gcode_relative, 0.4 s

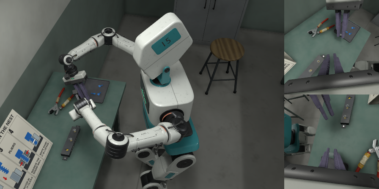R 448 -207 88, -27 37 -89, 88 -27 -38, 18. L 467 -63 123, 5 -49 -87, -91 -39 16, 16. Base. Camera 372 962 1403, -14 -65 -75, -98 20 2

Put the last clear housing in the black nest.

T1 G91 G1 X1.1 Y36.1 Z15.5 A-4.2 B18.2 C-24.0 S0.0
T2 G91 G1 X-25.9 Y-19.9 Z11.7 A-4.2 B20.7 C28.6 S15.8
